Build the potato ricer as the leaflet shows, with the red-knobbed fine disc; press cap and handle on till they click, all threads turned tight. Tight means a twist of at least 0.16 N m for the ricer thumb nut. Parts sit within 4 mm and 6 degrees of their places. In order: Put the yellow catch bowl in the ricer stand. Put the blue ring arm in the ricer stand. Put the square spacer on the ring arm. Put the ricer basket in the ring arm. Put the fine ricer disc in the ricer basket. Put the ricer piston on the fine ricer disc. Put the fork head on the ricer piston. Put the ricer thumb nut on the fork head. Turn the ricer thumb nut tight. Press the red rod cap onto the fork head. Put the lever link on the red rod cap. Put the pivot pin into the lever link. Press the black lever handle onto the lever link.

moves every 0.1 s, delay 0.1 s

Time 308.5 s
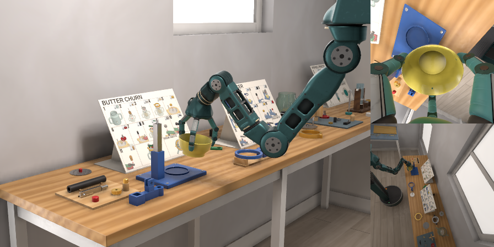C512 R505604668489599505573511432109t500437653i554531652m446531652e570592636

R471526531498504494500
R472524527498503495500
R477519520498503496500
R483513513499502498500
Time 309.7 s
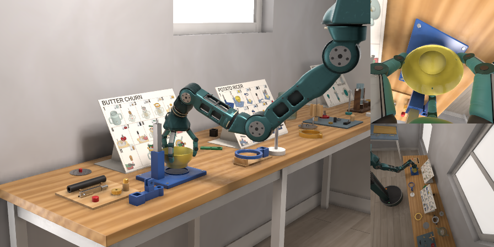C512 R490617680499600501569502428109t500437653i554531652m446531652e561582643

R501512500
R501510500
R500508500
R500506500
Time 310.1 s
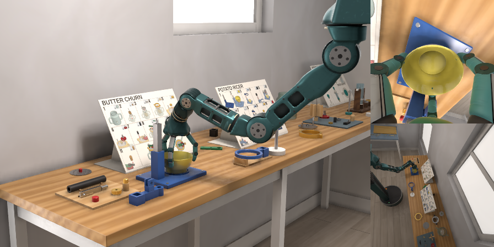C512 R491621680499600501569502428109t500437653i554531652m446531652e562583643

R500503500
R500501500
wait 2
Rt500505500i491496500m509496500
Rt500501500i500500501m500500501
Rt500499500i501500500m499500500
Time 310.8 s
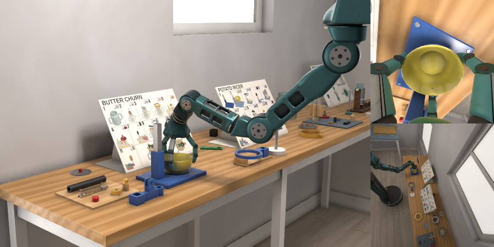C512 R490622681499600501569502428111t500436653i556532653m445532653e562584643

Rt500498500i501501500m499501500
Rt500498500i501501500m499501500
Rt500497500i502501500m498501500
Rt500492500i507504500m493504500
Rt500492500i507504500m493504500
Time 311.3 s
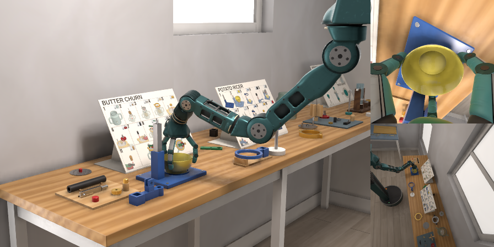C512 R491622680499600501569502428116t500433653i557533653m443533653e562584643

hold
hold
hold
hold
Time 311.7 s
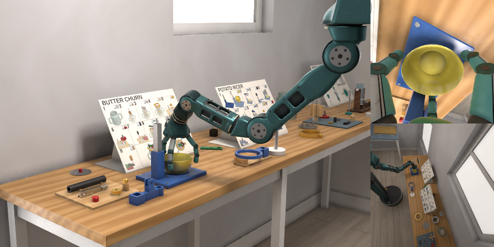C512 R490622680499600501569502428130t500426653i563537653m437537653e562584643

hold
hold
R500487500
R502473500500501500500t500505500i498499500m502499500
R509466505500505500500t500510500i493496500m507496500
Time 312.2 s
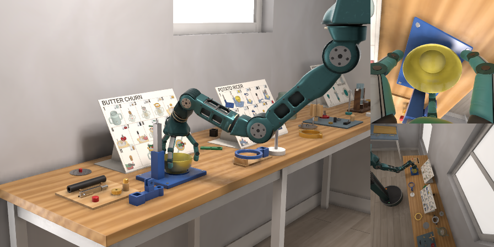C512 R491617680498600501569502427129t500427653i563537653m437536653e561583643

R519469511500511499500t500513500i490494500m510494500
R532481520500519499500i490494500m510494500
R541493526499524500500t500505500i490494500m510494500
R546500530499524500500t500503500i496498500m504498500
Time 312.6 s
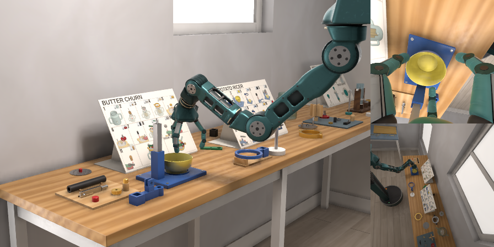C512 R503609688499600502549502413103t500440653i552530653m448530653e564584646

R546501530500523499500t500504500i496498500m504498500
R546502529500523499500t500503500i499500500m501500500
R546502529500522499500t500499500i493496500m507496500
R546501529500521499500t500499500i498499500m502499500
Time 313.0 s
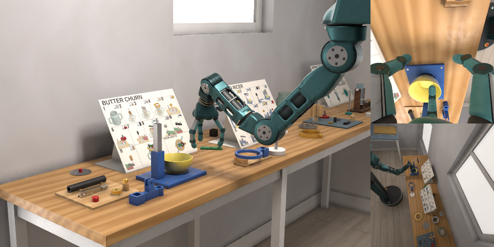C512 R522609700499600501518502402096t500443653i548528653m452528653e572588651

R546502529500521499500t500503500
R546503529500521500500t500505500i496498500m504498500
R546503529499521500500t500501500i501500500m499500500
R545504529499521499500t500501500i498499500m502499500
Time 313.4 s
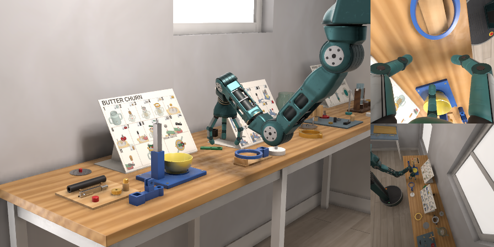C512 R542610713499600501487501401089t500445653i545526653m455526653e579590657

R545505529500522499500t500501500i502501500m498501500
R546506529500522499500
R546506529500522499500
R544507528500523500500
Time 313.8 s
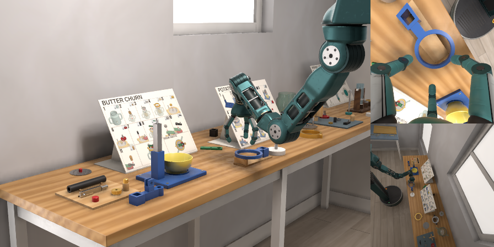C512 R561612725500600500456500410090t500446653i546527653m454527653e586589663

R541509526500523500500
R533508521500519499500
R523506515501514499500
R511503507501508499500
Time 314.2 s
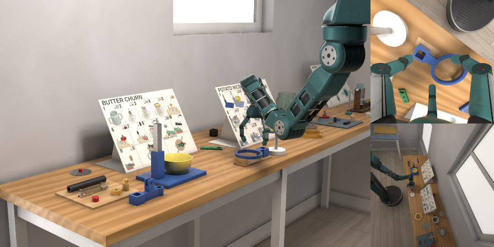C512 R575616734500600500433500426090t500446653i546527653m454527653e591587669

R504501502
R500500500500500500500
hold
hold
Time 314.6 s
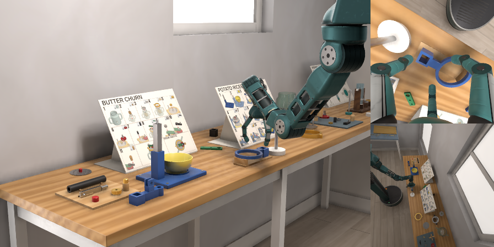C512 R576616735500600500431500427090t500446653i546527653m454527653e591587669

R499511500
R499522501
R499526501
R500521501
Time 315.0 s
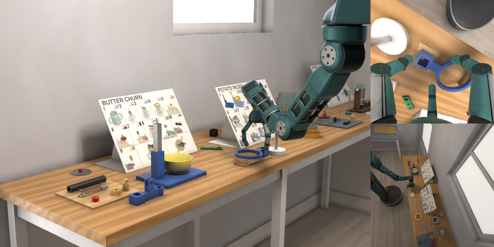C512 R576623735500600500431500427091t500446653i546527653m454527653e592589668

R500513500
hold
hold
Rt500503500i498499500m502499500
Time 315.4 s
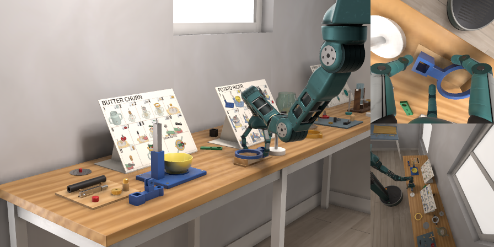C512 R576626735500600500431500427090t500446653i546527653m454527653e593589667

R500500500t500505500i496498500m504498500
Rt500505500
Rt500505500i496498500m504498500
Rt500505500i496498500m504497500
Rt500505500i496497500m504497500
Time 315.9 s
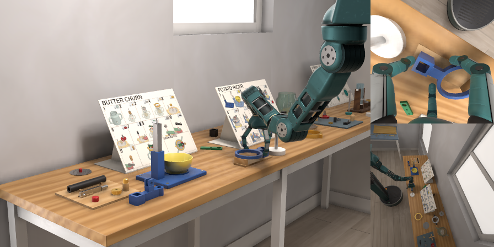C512 R576627735500600500431500427081t500452653i542524653m458524653e593589667

Rt500499500i496497500m504497500
Ri496497500m504497500
Ri496497500m505497500
Ri495497500m505497500
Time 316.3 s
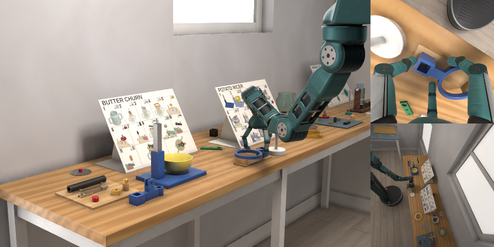C512 R576627735500600500431500427073t500452653i537522653m463521653e593589667

Ri495497500m505497500
Ri495497500m505497500
Ri495497500m505497500
Ri495497500m505497500
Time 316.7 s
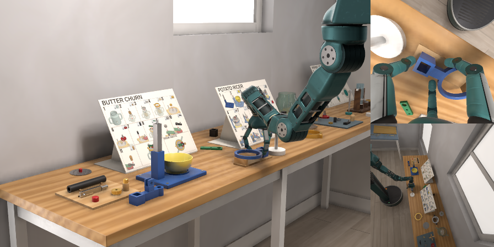C512 R576627735500600500431500427064t500452653i532518653m469518653e593589667

Ri495497500m505497500
Ri495497500m505497500
Ri495497500m505497500
Ri495497500m505497500
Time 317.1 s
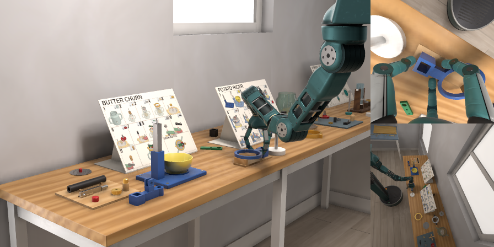C512 R576627735500600500431500427055t500452653i526515653m474515653e593589667

Ri495497500m505497500
Ri495497500m505497500
Ri495497500m505497500
Ri495497500m505497500
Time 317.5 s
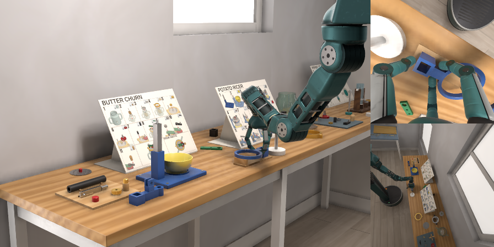C512 R576627735500600500431500427047t500452653i520512653m480511653e593589667

Rt500501499i499499499m501499499
Rt500505499i494496497m506496497
Rt500512498i487492493m513492493
Rt500517497i480489489m520488489
R500498500t500516497i479488488m521488488
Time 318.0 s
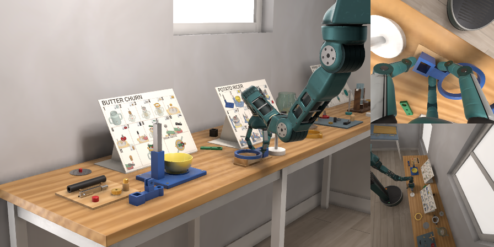C512 R576627735500600500431500427041t500455652i518511652m482510652e593589667

R500491500
R500483500
R500477500m520489488
R500475500
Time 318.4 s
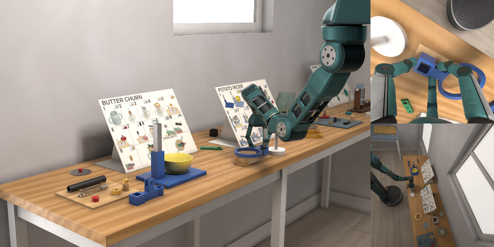C512 R576622735500600500431500427039t500457652i518510652m483510652e592588668

R500478500
R500483500
R500491500
R500496500
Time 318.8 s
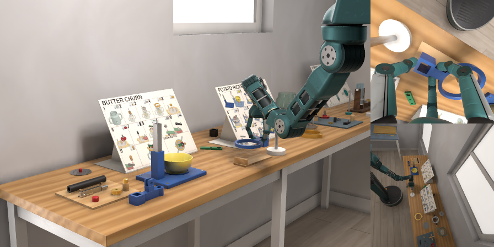C512 R576614735500600500431500427039t500457652i518510652m483510652e591586670

hold
hold
R489494505502503505500
R476487510505505509500i479489488m520490488
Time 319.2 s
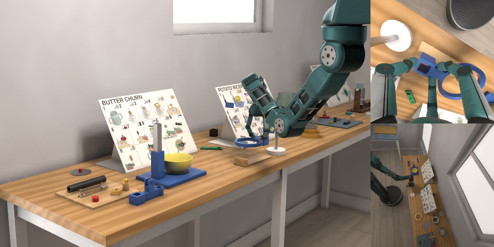C512 R574613736498600501430499428039t500457652i518510652m483510652e590586671

R465480514507507513500i479489488m520490488
R460477515508509516500i479489488m520490488
R458473516508510518500i479490488m520490489
R457471514508509518500i479490488m520490489
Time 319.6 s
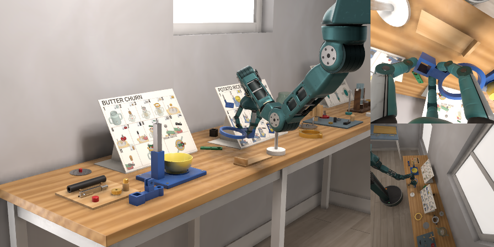C512 R558604743478597514423491437039t500457652i518510652m483510652e585580674

R458468513507510518500i479490488m520491489
R459468511506510519500i479490488m520491489
R460466510506510519500i479490488m520491489
R460465509505510519500i479490488m520491489
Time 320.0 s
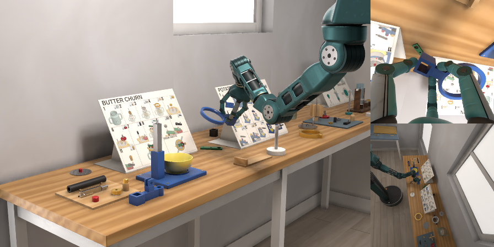C512 R539591748456586527419476447039t500457652i518510652m483510652e580574677

R461463507504510519500i479490488m520491489
R462462506503510520500i479490488m520491489
R463461504502510520500i479490488m521491489
R464460502501510521500i479490488m521491489
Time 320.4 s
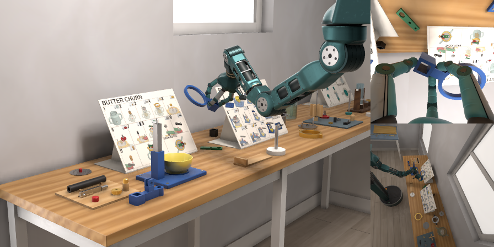C512 R522575751439570539421455457039t500457652i518510652m483510652e574567679

R465459501499511521500i479490488m521492489
R466459499498511522500i479490488m521492489
R466458497497512522500i479491489m521492489
R466458495495512523500i479491489m521492489
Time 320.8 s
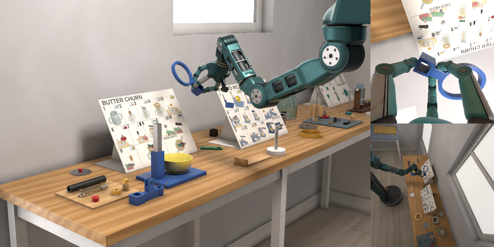C512 R507557751428550548433432471039t500457652i518510652m483510652e568560680

R467457493493513524500i478491489m521492489
R468458491491514525500i478491488m521492489
R469459488488515526500i478491488m521492489
R469463484485516526500i478491488m521492489
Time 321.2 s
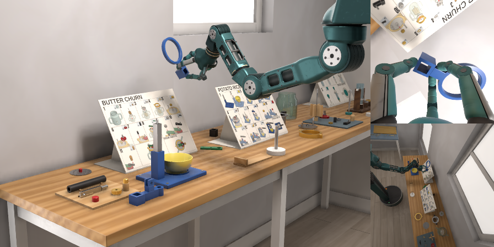C512 R493539748425530558458409493039t500457652i518510652m483510652e562552678

R471470481481517525500i478491488m521493489
R474476478479517523500i478491488m521493489
R476485476476516521500i478491488m521493489
R478493474474516519500i478491488m521493489
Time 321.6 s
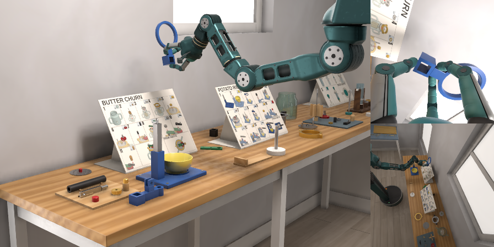C512 R482529739431525568493404528039t500457652i518510652m483510652e555544674

R481502471473516515500i478492488m521493489
R484508469473515512500i478492488m521493489
R486515467473515509500i478492489m521493489
R488518466473515507500i478492489m521493489
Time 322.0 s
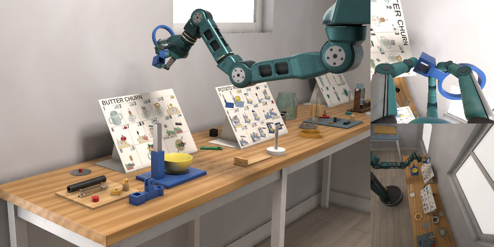C512 R475533726442542570519424562039t500457652i518510652m483510652e549541669

R490521464473514504500i478492489m521493489
R492523462474513502500i478492489m521493489
R494525460475512499500i478492489m522493489
R496526459475512498500i478492489m522493489
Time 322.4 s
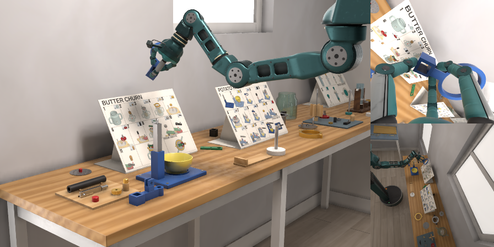C512 R471543710454565560536452580039t500457652i518510652m483510652e546541664

R498526458475512496500i478492488m522494489
R500525457476512494500i478492489m522494489
R502524455477511493500i478492489m522494489
R504523455478511492500i478492489m522494489
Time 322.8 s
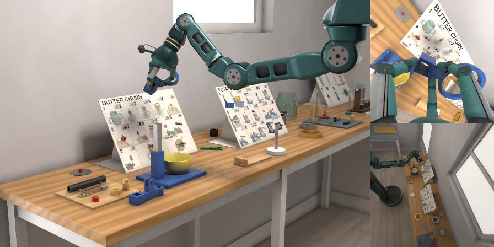C512 R471554691468586540548478585039t500457652i518510652m483510652e543542659

R506522454478511490500i478492488m522494489
R507520454479511489500t500513497i478492488m522494489
R508517454480511489500i478492488m522494489
R509515457482510489500i478492488m522494489
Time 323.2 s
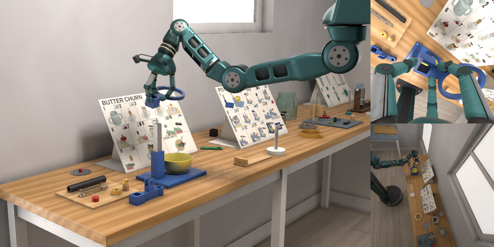C512 R474564671487598515559496580039t500457652i518510652m483510652e542544654

R508511465485507490500i477492488m522494489
R507507475490505492500i477492488m522494489
R504502487495503496500i477492488m522494489
Ri477492488m522494489
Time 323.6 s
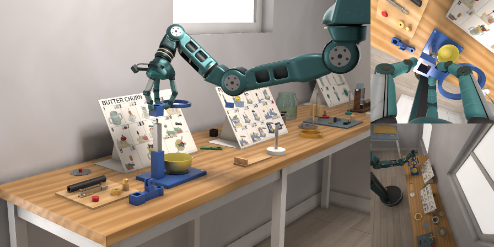C512 R477567659499600500566501575039t500457652i518510652m483510652e541546652

Ri477492488m522494489
R500499501500500500500i477492488m522494489
Ri477492488m522494489
Ri477492488m522494489
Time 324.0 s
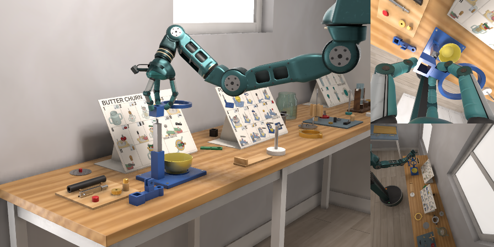C512 R477567660499600499566501575039t500457652i518510652m483510652e541546652

R501499501i477492488m522494489
R501502506i477492488m522494489
R501505512501500499500i477492488m522494489
R501505515t500512497i477492488m522494489
R501505513i477493488m522494489
